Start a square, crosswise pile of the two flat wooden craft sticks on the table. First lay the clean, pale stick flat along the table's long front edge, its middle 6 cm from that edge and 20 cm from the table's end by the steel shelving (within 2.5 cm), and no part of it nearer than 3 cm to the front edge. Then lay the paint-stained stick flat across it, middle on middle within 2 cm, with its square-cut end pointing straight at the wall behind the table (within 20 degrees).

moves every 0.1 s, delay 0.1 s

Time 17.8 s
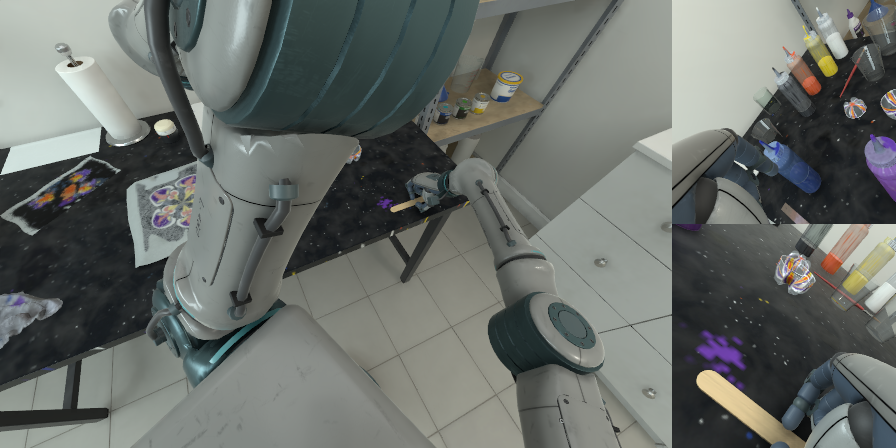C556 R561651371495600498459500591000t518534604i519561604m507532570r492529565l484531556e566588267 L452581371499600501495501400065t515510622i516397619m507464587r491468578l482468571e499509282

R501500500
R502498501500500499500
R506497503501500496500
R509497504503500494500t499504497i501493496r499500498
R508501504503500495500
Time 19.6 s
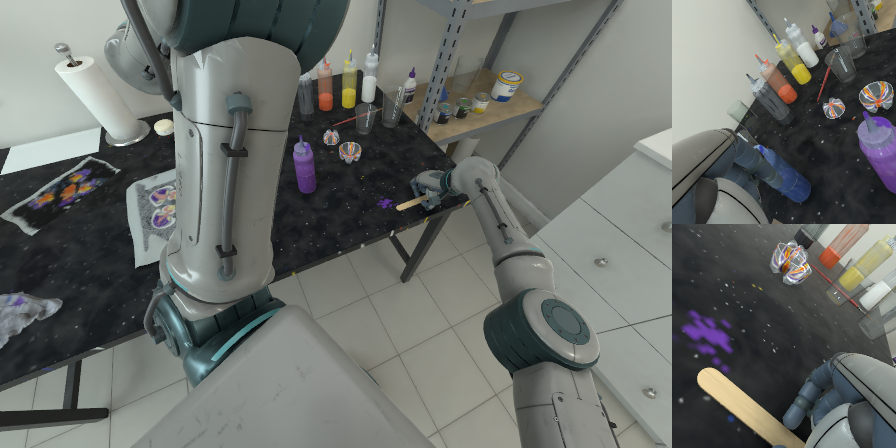C556 R565650373503600501459501591004t518529605i518564604m507532570r492528565l484531556e564587268 L445593378502600499469500405037t515492618i515415617m507464587r491468578l482468571e485509303

R501493499t499496499i498508501m500503511l499500507 L484526514499516499500t501488490i502510492e470512535
R503489497t499498499i499503500m500503509r499501503l499502509 L484526514500516499500t501489494i501506498e467513531
R505486495m500501503r499501503 L484526514500516498500t500493498i501507498m500501498r500501498l501500499
R511482490m500501503r500501503l500501505 L484525513499516498500t501497499i501504500m499500500r500500499l501500500
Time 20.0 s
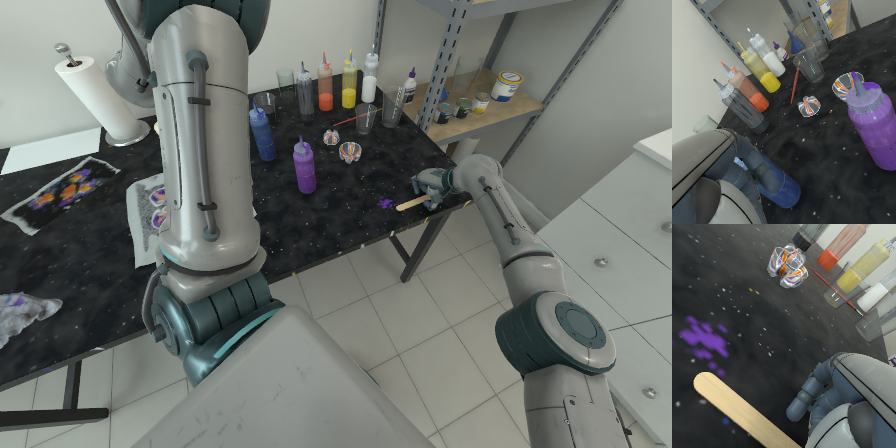C556 R566647372503600501459501591014t517525604i517572605m507535581r492530572l482531565e571586265 L438605384504600497446500416018t517478605i517426605m507464587r491468578l482468571e470515317

R517479482i500499500m500501503r500501503l500501504e540495479 L484525514499516499500t501494498i501507498m500500499r500501498l501500499e469523525
R525480474r500501503 L485526514499516499500t501486495i502514494m500501496r500501496l501501497e475528526
R530482470m500501503 L485526514499516499500t500499499i500503499m500500501r500500499l500499500e473530523
R532482468 L484526514499516499500t500504501i499495502r500500501l500499502e469530519
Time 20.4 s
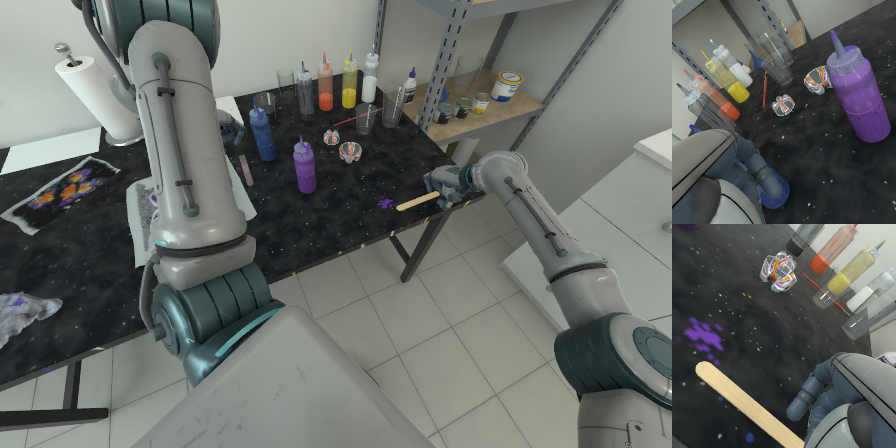C556 R575638363504600501460500591014t517525604i517571605m507536584r492531577l481532570e589583254 L431616390506600493427500432003t517468602i519437602m506465584r492469576l482468568e456527328

R532480468 L483527514499516499500m500499503e470534517
R530478470m499500502 L484526514499516499500r500500501e477539518
R529478473 L485525514499516500500e483545519
R524481480 L488521512499513500500e488541515
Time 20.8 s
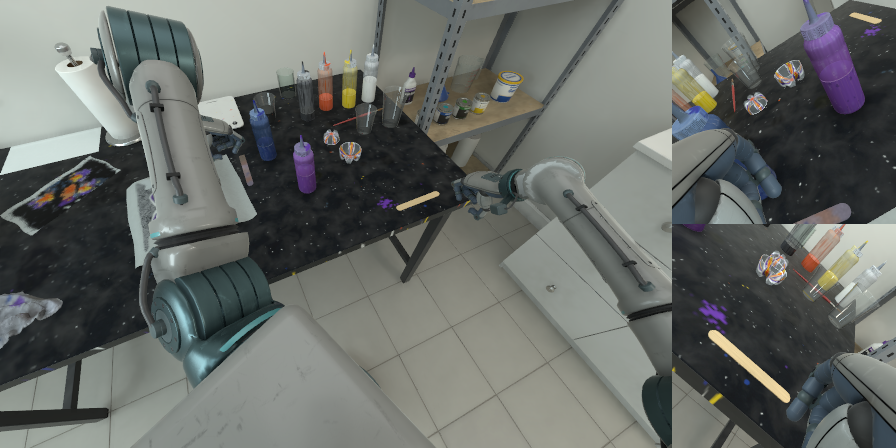C556 R588629350504600501460500591014t517525604i517571605m506536586r492531578l481532570e602579241 L424628396505599490412500452013t517475604i517430605m506464587r492469578l482468571e446545337

R516487487 L491515509500509500500e491531509
R508492494 L494507505501505500500e495517504
hold
R501500500
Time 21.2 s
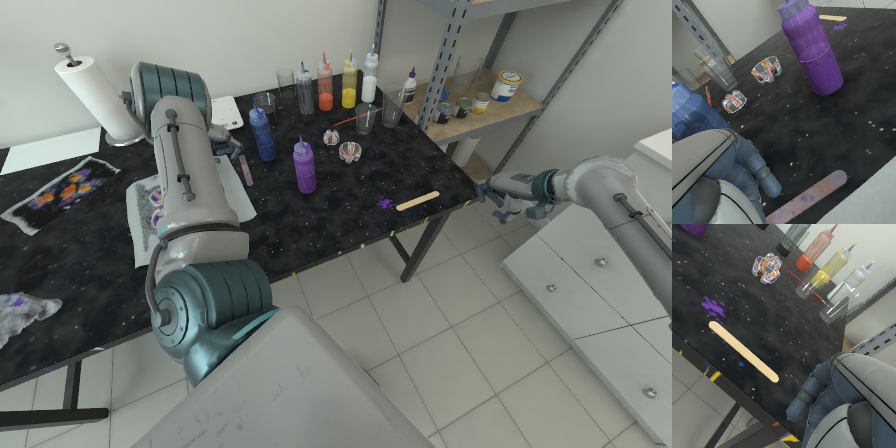C556 R594624345503600501459500591014t517525604i517571605m506536587r492531578l481532570e604578237 L420633399504599489407499463014t517475604i517429605m506464587r492469578l482468571e443553339

hold
hold
R500500500
L505504500
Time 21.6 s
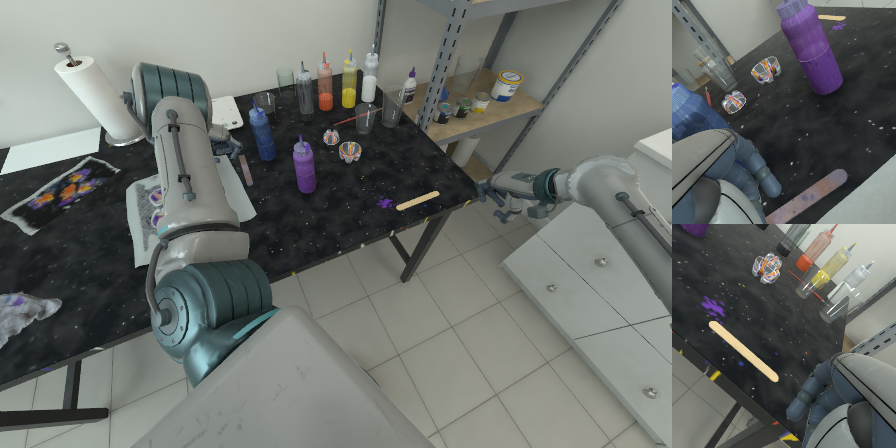C556 R594624345503600501459501591014t517525604i517571605m506536587r492531578l481532570e604578237 L420633399504599489407500463014t517475604i517429605m506464587r492469578l482468571e443553339

L513511501e512502505
L520520501e516507509
L523528501
L519529501
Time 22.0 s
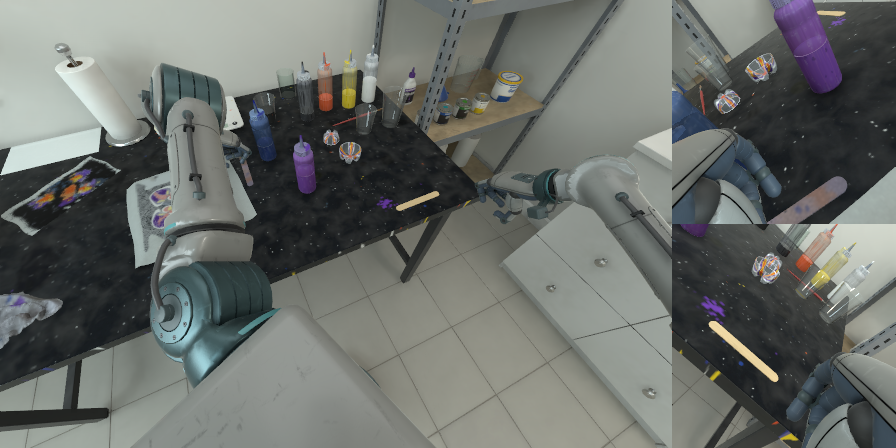C556 R594624345503600501459501591014t517525604i517571605m506536587r492531578l481532570e603578237 L428642399504599489407499463014t517475604i517429605m506464587r492469578l482468571e449555341

L511523501
L504516500
L501510500
L500506500
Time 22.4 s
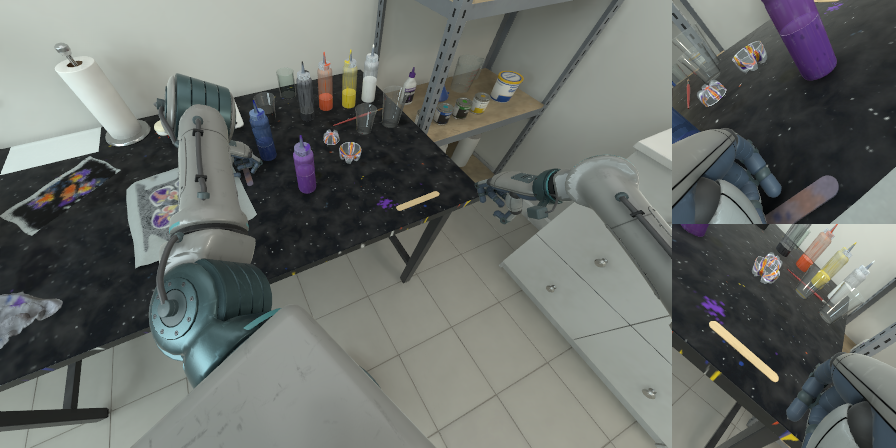C556 R594624345503600501459501591014t517525604i517571605m506536587r492531578l481532570e604578237 L431650400504599489407500463013t517475604i517430605m506464587r492469578l482468571e450559342

hold
Li500499501
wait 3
Lt500495501i500504501
hold
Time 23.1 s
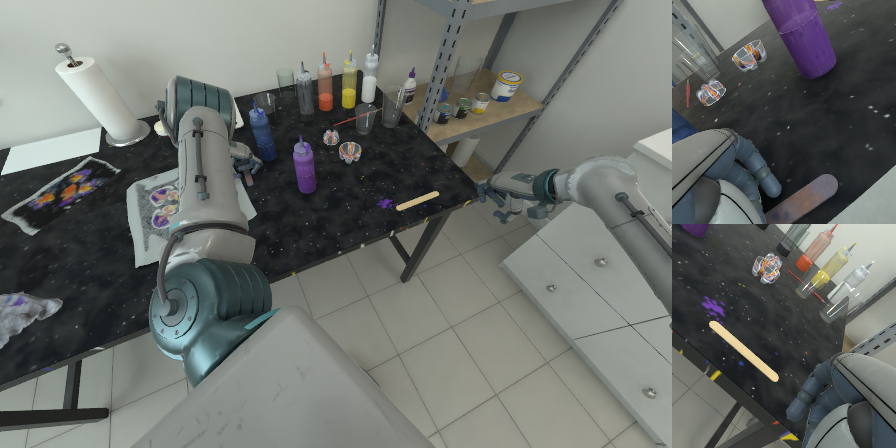C556 R594624345503600501459500591014t517525604i517571605m506536587r492531578l481532570e604578238 L431650400504599489407500463013t517475604i517430605m506464587r492469578l482468571e449559343

hold
Lt500497500i500504500
Li501505500
L499503500
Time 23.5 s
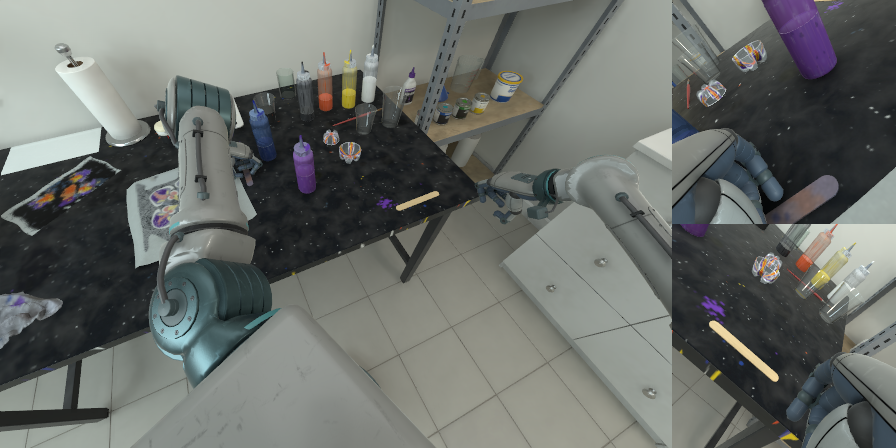C556 R594624345503600501459500591014t517525604i517571605m506536587r492531578l481532570e604578238 L431650400504599489407500463006t517470604i518435605m506464587r492469578l482468571e449559343

Lt500503500i501504500
Li501505499
hold
Li500504499
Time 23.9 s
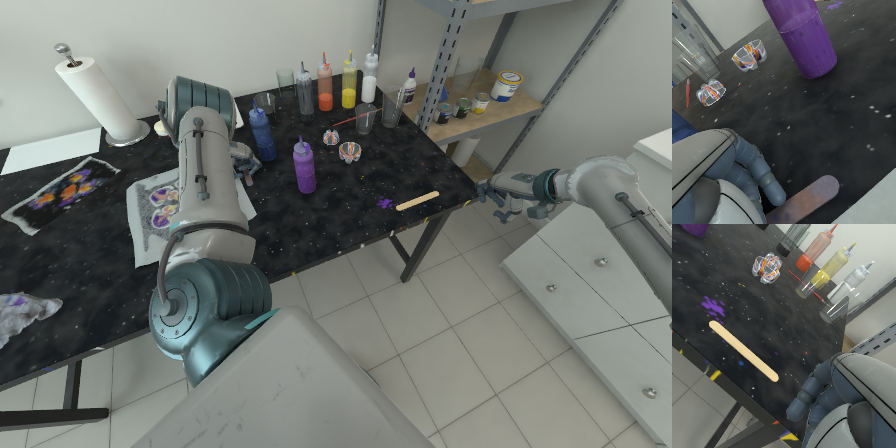C556 R594624345503600501459500591014t517525604i517571605m506536587r492531578l481532570e603578238 L431650400504599489407500463004t518471603i519441604m506464587r492469578l482468571e449560343

Li500504499
Li500504499
Lt500500501i500501500l501500500
Lt500497500i501503498m500501498r500500498l501501498
Lt500494499i501505497m500502496r500501496l502501496
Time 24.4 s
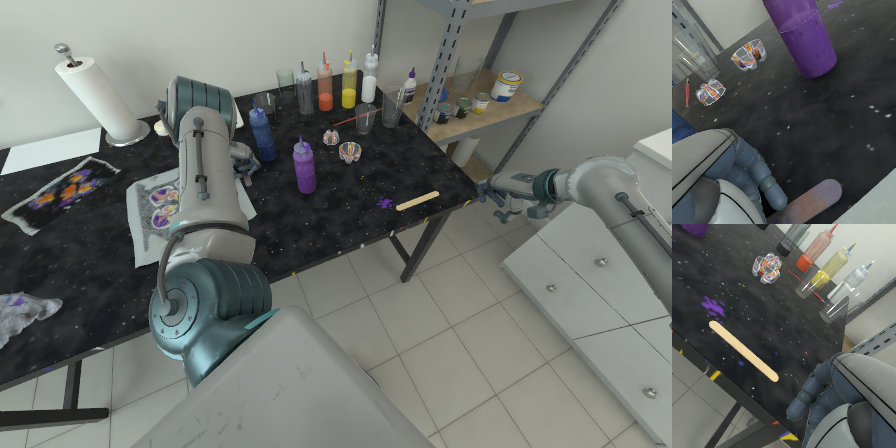C556 R594624345503600501459500591014t517525604i517571605m506536587r492531578l481532570e603578238 L431650400504599489407499463003t518471603i519443604m506464587r492469578l482468570e449560343

Lm500502496
Lm500502496r500501496l502501496
L500502500m500502496r500501496l502501496
Lm500502496r500501496l501501496
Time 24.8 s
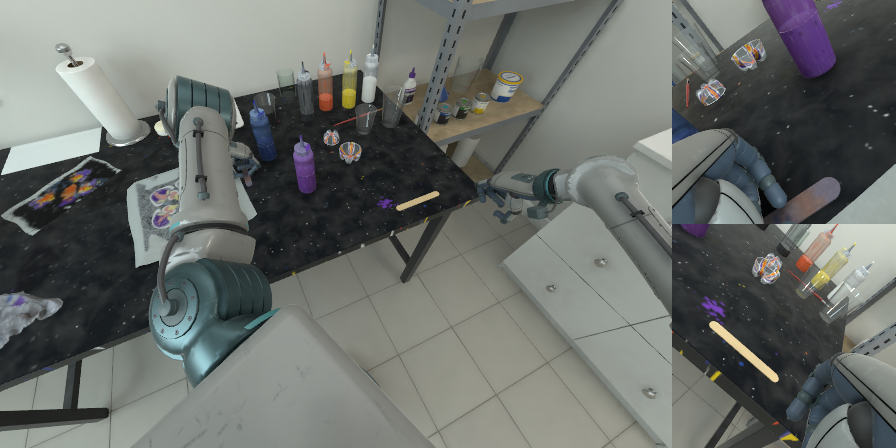C556 R594624345503600501459500591014t517525604i517571605m506536587r492531578l481532570e604578238 L431650400504599489407499463000t518469604i519441604m507466582r492470574l483469565e449560343

Lm500501496r500501496l501501496
Lm500501496r500501496l501500496
L500501500m500501496r500501496
Lm500501496r500501496l500500498
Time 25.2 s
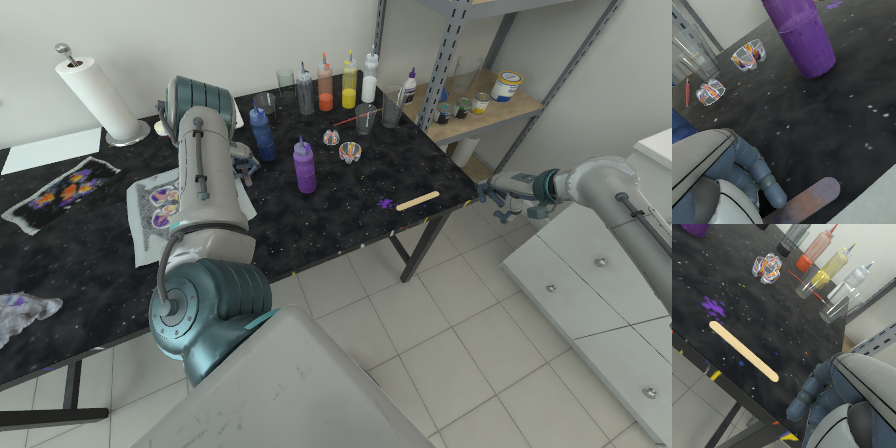C556 R594624345503600501459500591014t517525604i517571605m506536587r492531578l481532570e604578238 L431650400504599489407499463000t518468604i519441605m507468577r492471569l484470560e449559343

L500500500m500501496r500501496l500500498
L500499500
L500497500m500500497r500500497l500499499
L500494500
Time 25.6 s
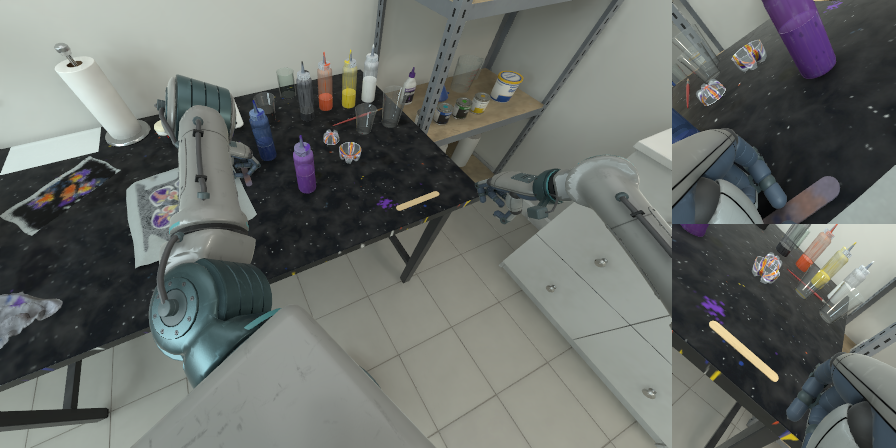C556 R594624345503600501459501591014t517525604i517571605m506536587r492531578l481532570e604578237 L431649400504599489407500463000t518468605i519441605m507469573r492472566l483470557e450559342

L500490500
L500487500m500499498r500499498
L500486500
L500491500
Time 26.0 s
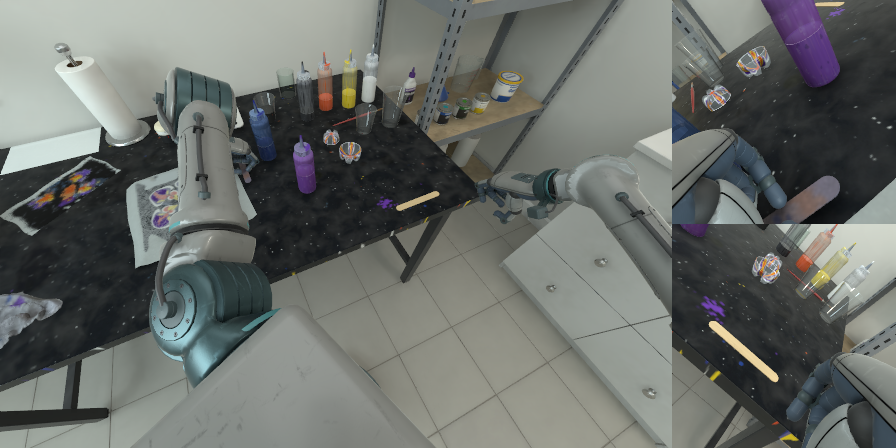C556 R594624345503600501459501591014t517525604i517571605m506536587r492531578l481532570e604578237 L431644400504599489407500463000t518468605i519441605m507468570r492471565l483469557e451556342

hold
hold
hold
L506496493
L512491484
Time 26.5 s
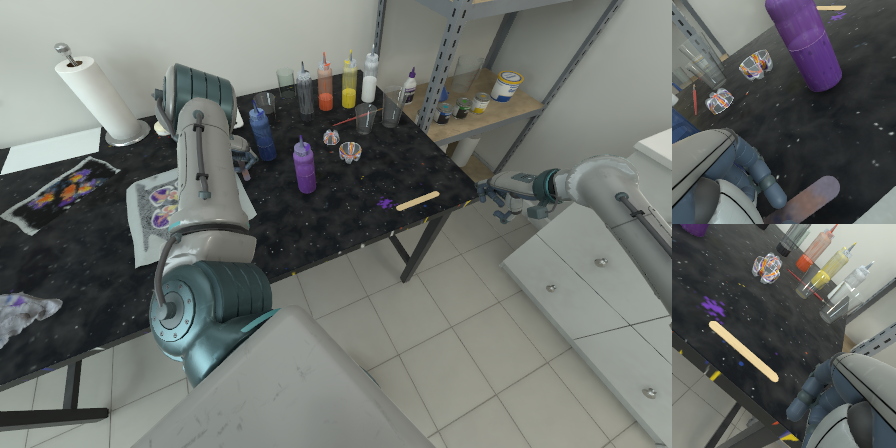C556 R594624344503600501459501591014t517525604i517571605m506536587r492531578l481532570e604578237 L431643399504599489407500463000t518468605i519441605m507468570r492471565l483469557e452554342

L519487474e519467492
L525486465e523462488
L528487461
L530489460
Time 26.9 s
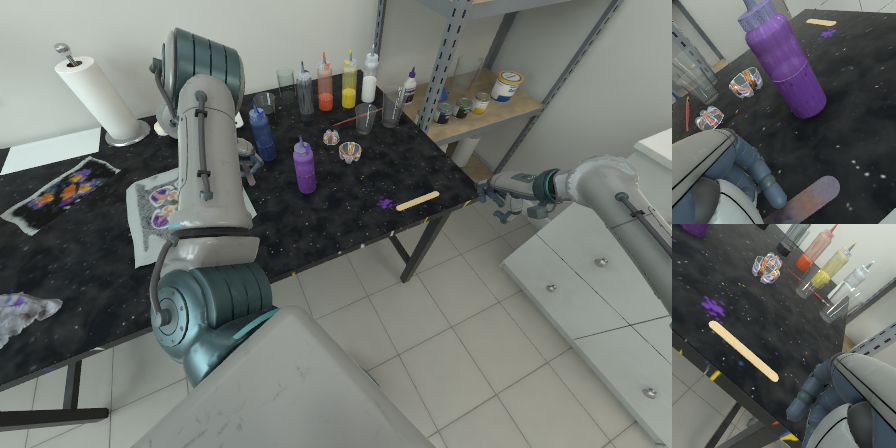C556 R594624345503600501459501591014t517525604i517571605m506536587r492531578l481532570e604578237 L440638387504599489407500463000t518468605i519441605m507468570r492471565l483469557e463538337

L532491461
L534492462499499499500
L536493463
L537494465499500500500e525479478
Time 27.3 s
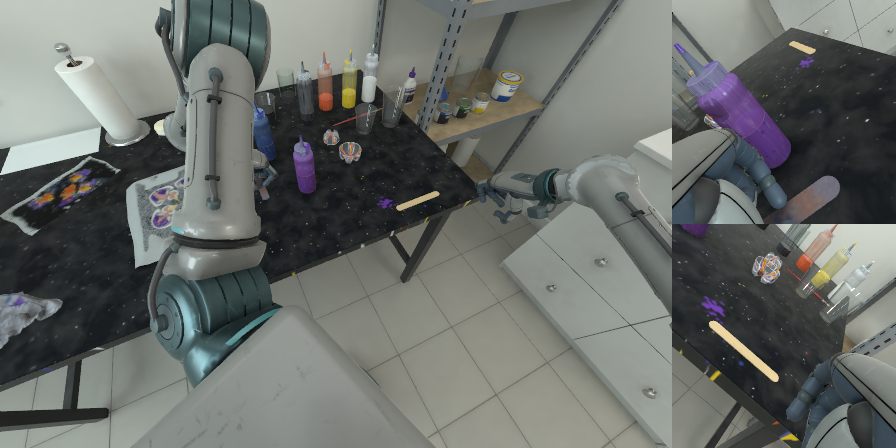C556 R594624345503600501459501591014t517525604i517571605m506536587r492531578l481532570e604578237 L454634370504599489408500462000t518468605i519441605m507468570r492471565l483469557e475527328

L539496467
L541497469
L543499474
L545500479
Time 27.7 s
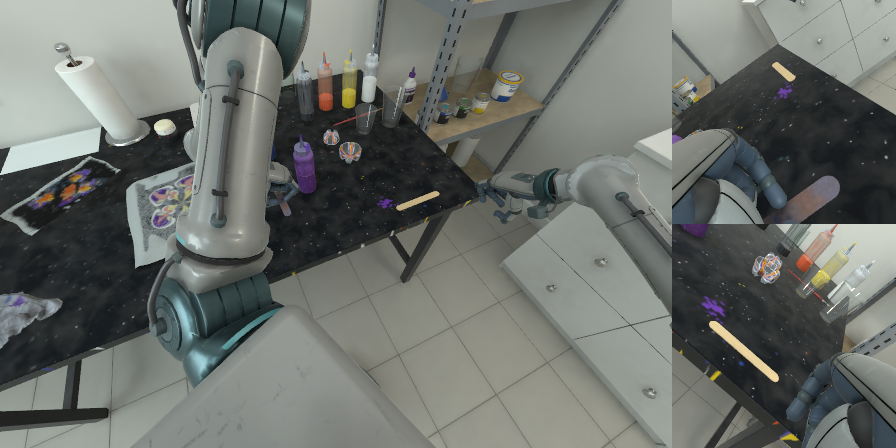C556 R594624345503600501459501591014t517525604i517571605m506536587r492531578l481532570e604577237 L472632356504599489408499462000t518468605i519441605m507468570r492471565l483469557e488520318

L547502484499499499500
L548503489
L550504495
L550504500500500500500
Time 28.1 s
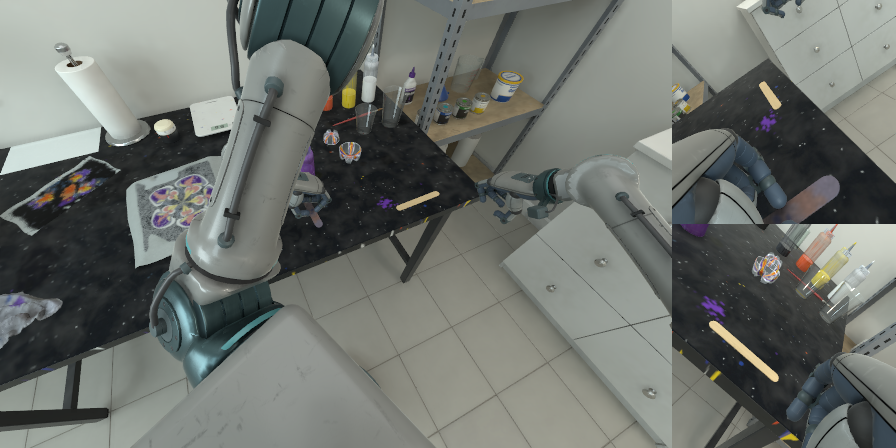C556 R594624345503600501459501591014t517525604i517571605m506536587r492531578l481532570e604577237 L493633349504599488408499461000t518468605i519441605m507468570r492471565l483469557e502520308

L550504505e524506483
L550505508e510500489
L549505511e498496497
L548503513t498497497r499500498e501500498
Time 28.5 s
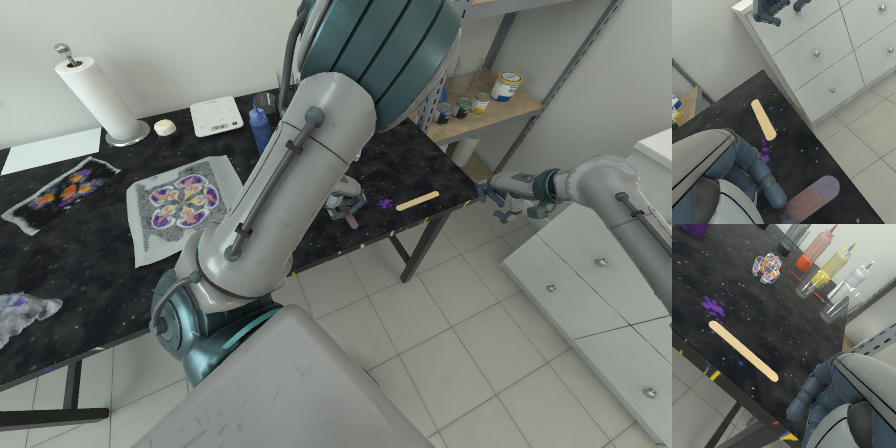C556 R594624345503600501459501591014t517525604i517571605m506536587r492531578l481532570e603578238 L515635351504599488408499461000t518468605i519441605m507468570r492471565l483469557e507521303

L548502514500499499500e502502501
L549503514e505505503
L548503515501499500500e504506506
L547503515e508510505
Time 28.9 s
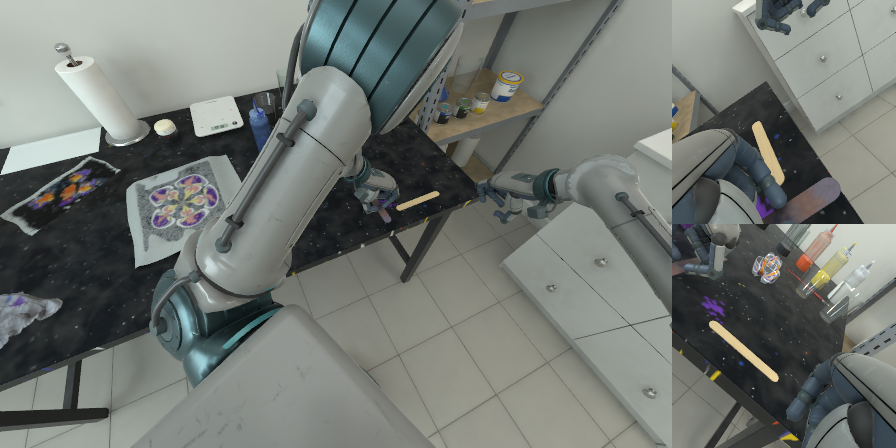C556 R594624345503600501459501591014t517525604i517571605m506536587r492531578l481532570e604578237 L537637357504599488408499460000t518468605i519441605m507468570r492471564l483469557e510523304

L548502515e508512507
L545504513e507513509
L535505510e508513507
L524506507
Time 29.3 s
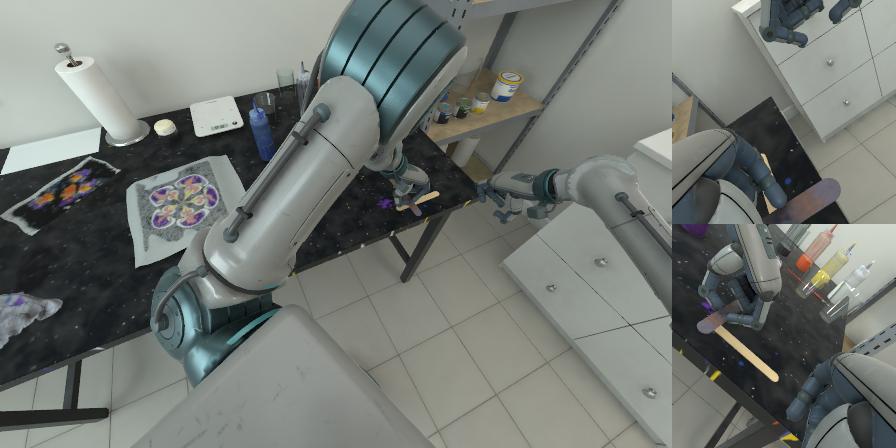C556 R594624345503600501459501591014t517525604i517571605m506536587r492531578l481532570e603578237 L557638363504599488408499460000t517468605i519441605m507468570r492471564l483469557e514529307

L512504503
hold
hold
hold
